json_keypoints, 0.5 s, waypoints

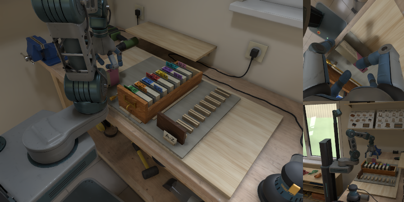R 423 102 116, 0 0 -100, 99 -17 0, 143, tips 0 -81 158, 21 0 124, 0 81 158, -21 0 124. Base. Camera -105 -494 604, 63 42 -65, 57 -82 2
{"arm": {"points": [423.2, 101.9, 236.3, 342.7, 116.2, 116.6, 502.9, 88.4, 116.0], "thumb": [0.0, -80.7, 157.9], "index": [20.8, 0.0, 124.2], "middle": [0.0, 80.8, 157.9], "ring": [-20.7, 0.0, 123.9]}, "base": [0.0, 0.0, 0.000]}

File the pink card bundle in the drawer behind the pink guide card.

{"arm": {"points": [422.7, 101.8, 223.1, 342.4, 116.1, 103.4, 502.4, 88.3, 102.9], "thumb": [0.0, -81.1, 157.9], "index": [20.8, 0.0, 124.8], "middle": [0.0, 81.7, 158.1], "ring": [-20.8, 0.0, 124.8]}}
